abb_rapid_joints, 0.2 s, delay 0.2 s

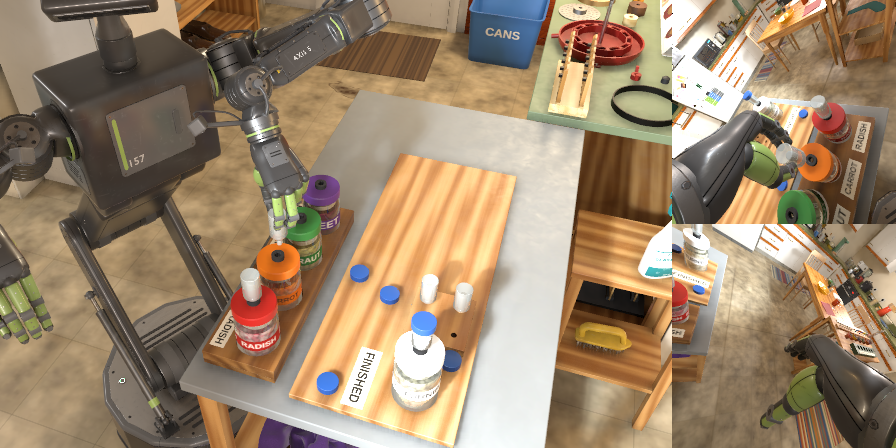R joints 53 83 -12 128 87 -98 39, 359 -352 281, 0 0 -100, 100 0 0, 96, tips 15 -12 123, 21 106 124, 4 106 125, -13 107 122, -28 104 102. L joints 125 34 -102 126 81 -74 84, 407 58 234, 1 1 -100, -98 18 -1, 25, tips 15 -25 124, 24 -64 125, 6 -65 125, -10 -43 56, -22 -42 51. Torso joints 376. Base. Camera 1112 -414 991, -56 48 -68, 65 76 0
T_ROB_R: MoveAbsJ [53.2,82.6,-11.8,127.5,87.2,-98.0,39.2], vmax, fine, tool0;
T_ROB_R: g_MoveTo 96.0;
T_ROB_R: Set_thumb [14.9,-12.0,123.1];
T_ROB_R: Set_index [21.1,105.6,124.2];
T_ROB_R: Set_middle [3.9,106.3,125.3];
T_ROB_R: Set_ring [-12.5,106.7,121.6];
T_ROB_R: Set_little [-28.2,104.4,102.2];
T_ROB_L: MoveAbsJ [124.8,34.1,-102.0,125.6,80.5,-74.4,84.2], vmax, fine, tool0;
T_ROB_L: g_MoveTo 24.7;
T_ROB_L: Set_thumb [14.9,-24.9,124.0];
T_ROB_L: Set_index [24.0,-64.4,125.0];
T_ROB_L: Set_middle [5.7,-64.9,125.4];
T_ROB_L: Set_ring [-9.9,-43.0,55.7];
T_ROB_L: Set_little [-22.1,-42.0,50.9];
Set_torso [375.6];
Set_base [0.0,0.0,0.0];

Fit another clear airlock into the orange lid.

T_ROB_R: MoveAbsJ [53.2,82.7,-11.8,127.5,87.2,-97.9,39.1], vmax, fine, tool0;
T_ROB_L: MoveAbsJ [124.4,34.0,-102.2,125.7,80.1,-74.2,84.5], vmax, fine, tool0;
T_ROB_L: g_MoveTo 10.1;
T_ROB_L: Set_thumb [16.1,-40.9,120.0];
T_ROB_L: Set_index [22.5,-55.1,122.2];
T_ROB_L: Set_middle [6.2,-57.6,122.0];
T_ROB_L: Set_ring [-10.0,-42.4,55.8];
T_ROB_L: Set_little [-21.7,-42.0,51.1];
Set_base [-0.1,-0.1,0.0];
